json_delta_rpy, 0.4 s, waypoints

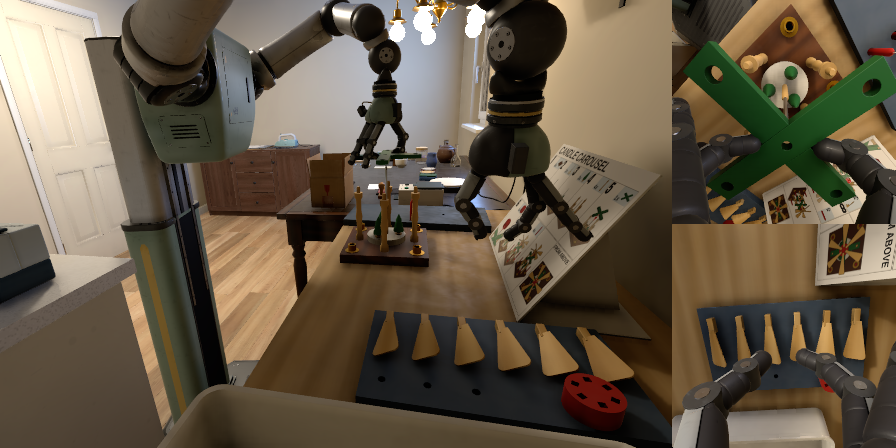R 595 -411 202, 3 15 -99, 98 -20 0, 21, tips 0 -20 145, 23 100 132, 0 19 147, -23 99 132. L 484 11 250, 0 1 -100, 83 56 0, 43, tips 0 34 130, 23 -87 141, 0 -27 130, -23 -79 145. Base. Camera 389 -868 371, -4 95 -32, 100 3 -5

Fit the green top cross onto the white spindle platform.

{"right": {"position": {"x": 0.7, "y": 1.3, "z": 0.6}, "thumb": {"thumb_x": 0.0, "thumb_y": -0.4, "thumb_z": -0.1}, "index": {"index_x": 0.0, "index_y": 3.4, "index_z": -3.4}, "middle": {"middle_x": 0.0, "middle_y": -0.1, "middle_z": 0.0}, "ring": {"ring_x": 0.0, "ring_y": 3.8, "ring_z": -3.6}}, "left": {"position": {"x": 2.8, "y": -3.2, "z": -14.6}, "rotation": {"roll": -0.2, "pitch": -0.2, "yaw": 0.0}, "grip": 0.22, "thumb": {"thumb_x": 0.0, "thumb_y": -5.7, "thumb_z": -2.3}, "index": {"index_x": 0.0, "index_y": -1.6, "index_z": -0.8}, "middle": {"middle_x": 0.0, "middle_y": 7.3, "middle_z": -2.3}, "ring": {"ring_x": 0.0, "ring_y": 0.3, "ring_z": 0.1}}, "base": {"forward": 0.1, "left": 0.0, "turn_left": 0.0}}
